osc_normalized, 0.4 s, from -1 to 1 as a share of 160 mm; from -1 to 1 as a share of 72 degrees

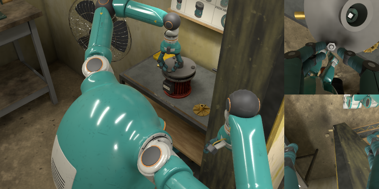R 182 -344 301, 0 0 -100, 0 100 0, 126, tips 0 -75 146, 12 74 147, -12 74 147. L 409 239 188, -1 0 -100, 63 -78 -1, 20, tips 0 19 145, 12 -18 146, -12 -18 146. Base. Camera -272 -660 1024, 38 64 -66, 85 -53 -3

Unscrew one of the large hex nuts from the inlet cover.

[0.000, 0.000, 0.000, 0.000, 0.000, 0.000, -1.00, 0.000, 0.000, 0.000, 0.000, 0.000, 0.000, 0.000, 0.000, 0.000, -0.013, -0.004, -0.002, -0.003, 0.003, -0.660, 0.67, 0.000, 0.000, 0.000, 0.000, 0.000, 0.000, 0.000, 0.000, 0.000, 0.000, 0.000, 0.000]
